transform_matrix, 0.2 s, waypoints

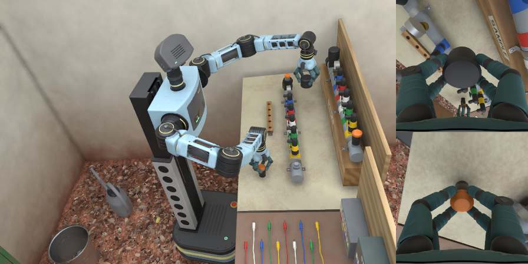R 387 -39 61, 0 0 -100, 78 63 0, 13, tips 19 -15 130, 19 15 131, -19 14 131, -19 -15 130. L 566 377 270, 0 0 -100, 91 -42 0, 40, tips 19 28 131, 19 -28 131, -19 -28 131, -19 28 131. Base. Camera 657 -1132 1380, -33 66 -67, 94 27 -20
right matrix: -0.631 0.776 -0.003 0.387 0.776 0.631 -0.003 -0.039 -0.001 -0.005 -1.000 0.061; gripper: 0.013; thumb: 0.019 -0.015 0.130; index: 0.019 0.015 0.131; middle: -0.019 0.014 0.131; ring: -0.019 -0.015 0.130
left matrix: 0.422 0.907 -0.003 0.566 0.907 -0.422 -0.003 0.377 -0.004 -0.002 -1.000 0.270; gripper: 0.040; thumb: 0.019 0.028 0.131; index: 0.019 -0.028 0.131; middle: -0.019 -0.028 0.131; ring: -0.019 0.028 0.131
base: 0.000 0.000 0.000

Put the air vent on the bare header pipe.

right matrix: -0.631 0.776 -0.003 0.386 0.776 0.631 -0.003 -0.040 -0.001 -0.004 -1.000 0.095; gripper: 0.000; thumb: 0.018 -0.001 0.124; index: 0.019 -0.008 0.119; middle: -0.019 -0.007 0.120; ring: -0.019 0.007 0.119
left matrix: 0.215 0.977 -0.004 0.562 0.977 -0.215 -0.005 0.384 -0.006 -0.003 -1.000 0.269; gripper: 0.025; thumb: 0.018 0.013 0.127; index: 0.021 -0.004 0.123; middle: -0.017 -0.004 0.123; ring: -0.017 0.004 0.123
